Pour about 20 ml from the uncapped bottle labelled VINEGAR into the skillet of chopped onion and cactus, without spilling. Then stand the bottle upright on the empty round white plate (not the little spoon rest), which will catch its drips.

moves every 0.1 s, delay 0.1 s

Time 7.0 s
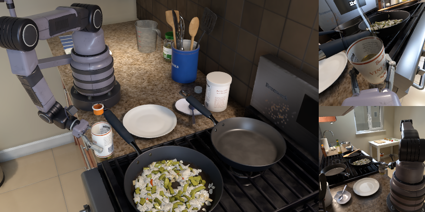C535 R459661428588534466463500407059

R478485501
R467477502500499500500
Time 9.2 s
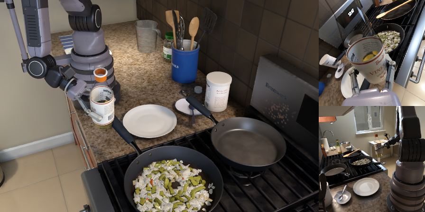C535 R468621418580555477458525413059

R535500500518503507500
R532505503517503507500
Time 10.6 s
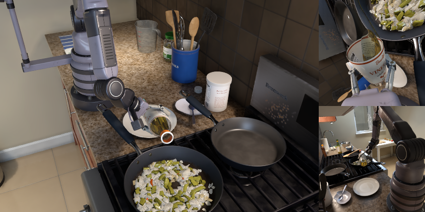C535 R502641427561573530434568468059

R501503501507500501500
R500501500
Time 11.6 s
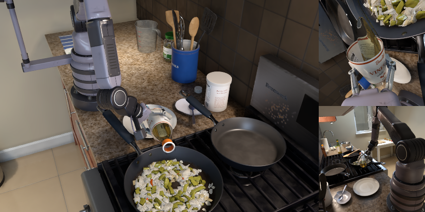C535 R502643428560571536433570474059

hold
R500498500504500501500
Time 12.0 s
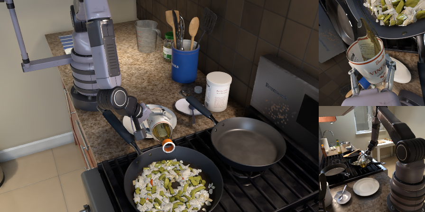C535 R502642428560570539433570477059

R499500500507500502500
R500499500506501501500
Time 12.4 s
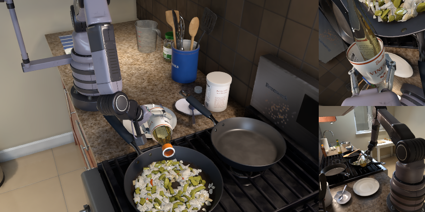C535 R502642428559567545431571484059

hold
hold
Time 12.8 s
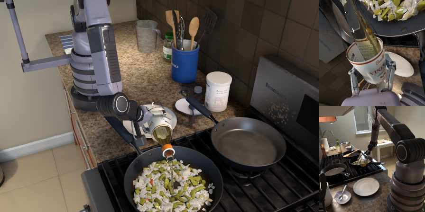C535 R502642428558567546431571484059

hold
hold
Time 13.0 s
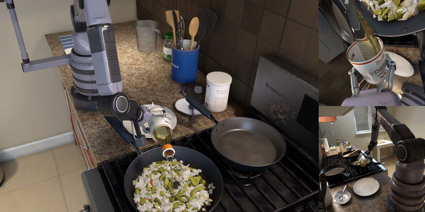C535 R502642428558567546431571484059

hold
R499499499497500499500
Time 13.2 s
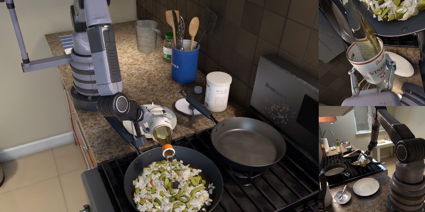C535 R502642428558567546431571484059

R499499499494500499500
R499499500490500498500
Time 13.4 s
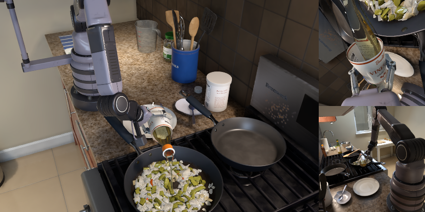C535 R502642428559568544432571482059

R500499500486500497500
R500499499484500497500
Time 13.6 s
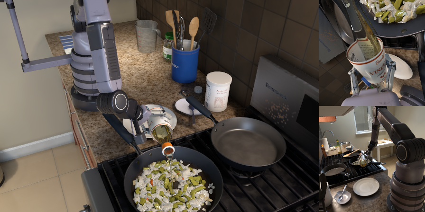C535 R502643428560570538433570477059

R500499499484500497500
R500498500484500496500
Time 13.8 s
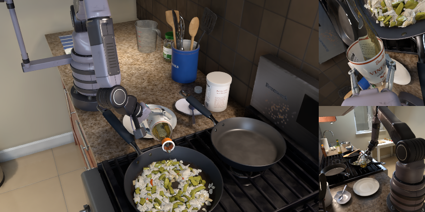C535 R502643427562573530434568468059

R500498500484500496500
R500499500490500498500
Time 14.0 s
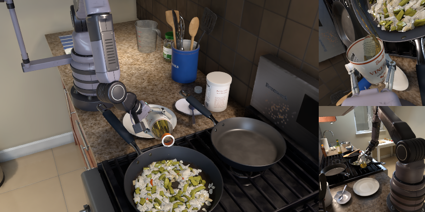C535 R502642427564574520436566460059

hold
hold
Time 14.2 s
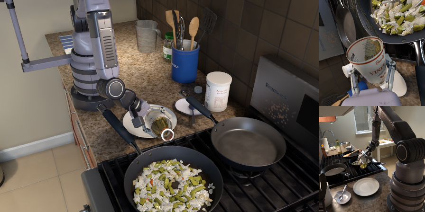C535 R502642427565575516437564457059

hold
R499498501497499499500
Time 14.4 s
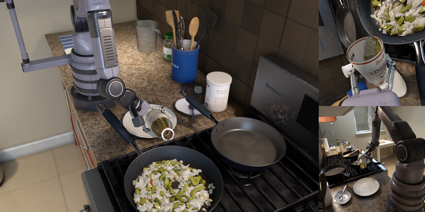C535 R502642427565575516437564457059

R499498503494498498500
R499497506490496497500
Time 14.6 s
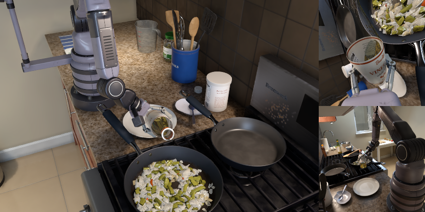C535 R502642428565574515438563454059

R499496509487495495500
R499496510486495494500
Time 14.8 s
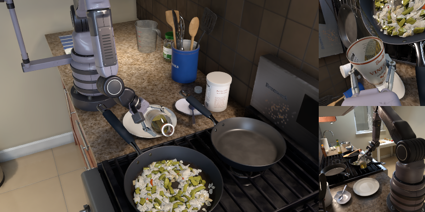C535 R502642429567574511441561447059

R500498511486495494500
R501499514486494493500
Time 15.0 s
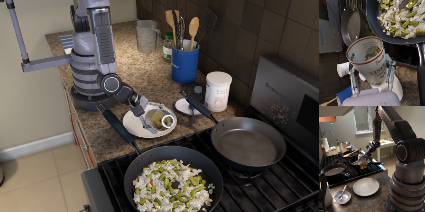C535 R502641431570572505446558439059

R502501517487494493500
R503503520487495494500
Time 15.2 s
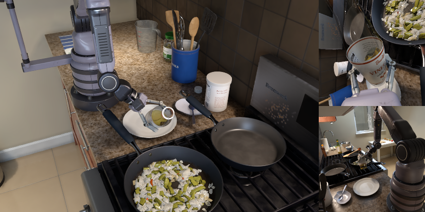C535 R502641434573568501451553431059

R505506524487495495500
R507511530487496497500
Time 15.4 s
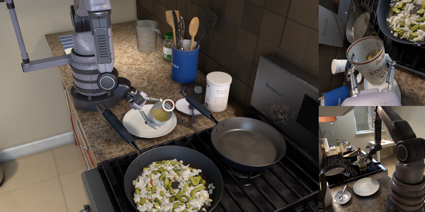C535 R503642439576565497456548425059

R508517536488497499500
R506520539488497500500
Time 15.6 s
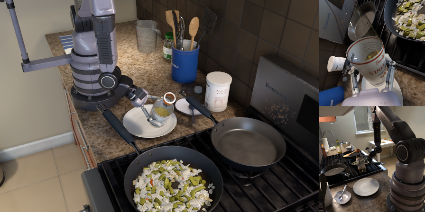C535 R505646448577563492459540418059

R502521538487496500500
R496516531486494497500
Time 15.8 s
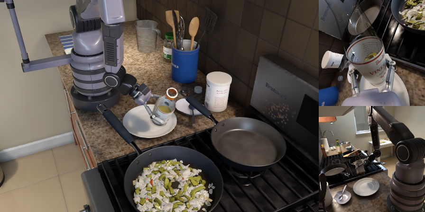C535 R506650454577562489460534415059

R492509522486492494500
R489505515487491492500
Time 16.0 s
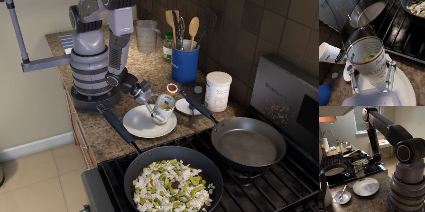C535 R505653460580559486465526410059

R488503512488490491500
R487501510489490490500
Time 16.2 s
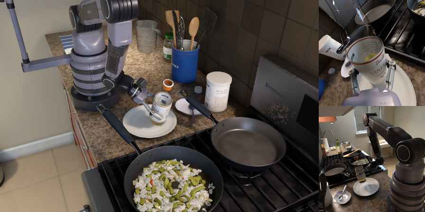C535 R503654463584553486473519406059

R486500509490490490500
R485500509491489490500
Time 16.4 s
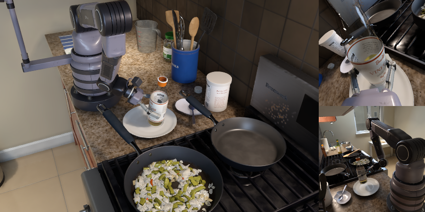C535 R500654465588546488481513403059

R484502510491489490500
R484508513492490493500
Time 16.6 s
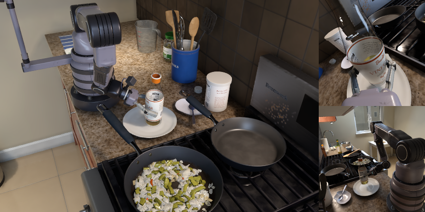C535 R496655467593537494491506401059

R486514516494491497500
R492513512
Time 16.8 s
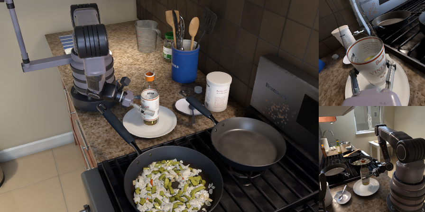C535 R493657470594534497496502400059

R497508505
R499503501
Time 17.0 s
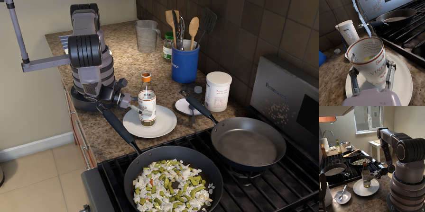C535 R492659472594534499499500400059

hold
hold
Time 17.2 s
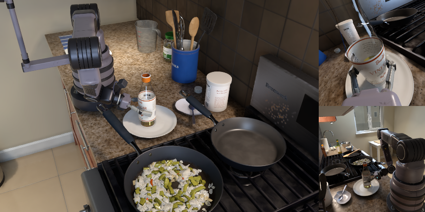C535 R492660472594534499499500400059

hold
hold
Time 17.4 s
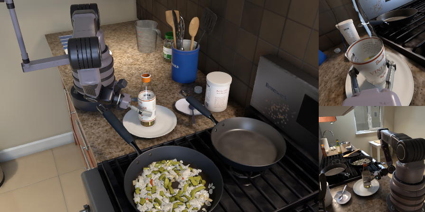C535 R492660472594534499499500400059

hold
R500503500500500501533
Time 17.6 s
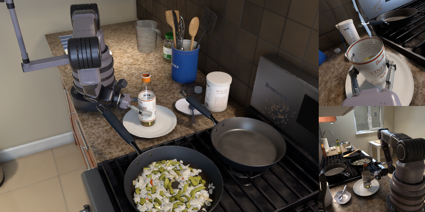C535 R492660472594534499499500400059

hold
hold
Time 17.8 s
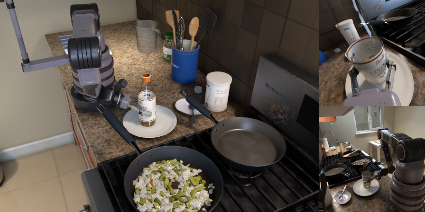C535 R492660472594534499499500400063

hold
hold
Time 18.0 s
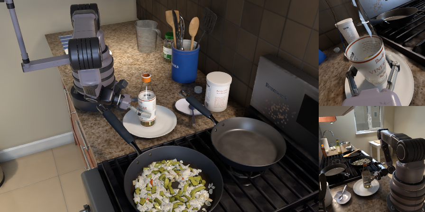C535 R492660472594534499499500400082

hold
hold
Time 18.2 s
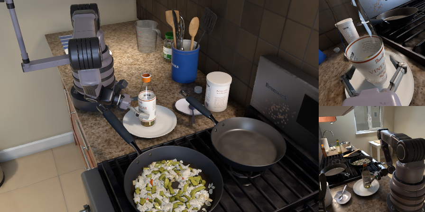C535 R492660472594534499499500400092

R497499500
R494497500
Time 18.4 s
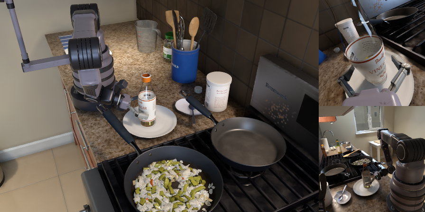C535 R492660472594534499499500400092

R483496500500498501500
R470495500500496502500
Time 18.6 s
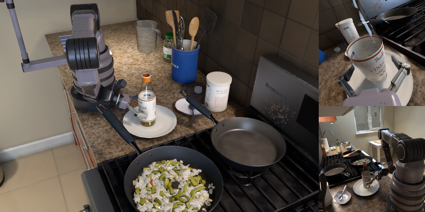C535 R490660472594535500500500400092

R461498501500495504500
R456502503500493505500
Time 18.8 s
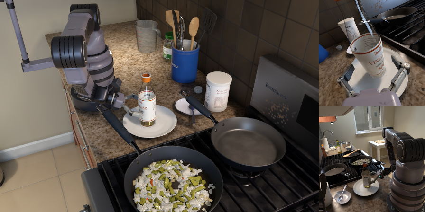C535 R483659472593536503503500400092

R456497506500493502500
R459487509500494498500
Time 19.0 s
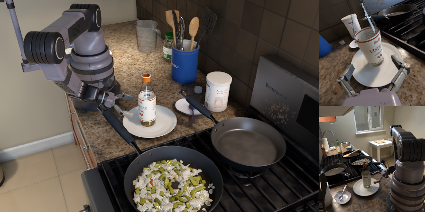C535 R473659473592539507508500400092

R466475510500493497500
R473466509500490499500
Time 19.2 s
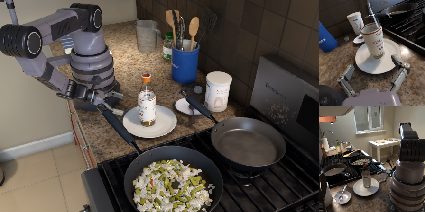C535 R465655475592537511512500401092

R480468507500490500500
R486476505501492500500
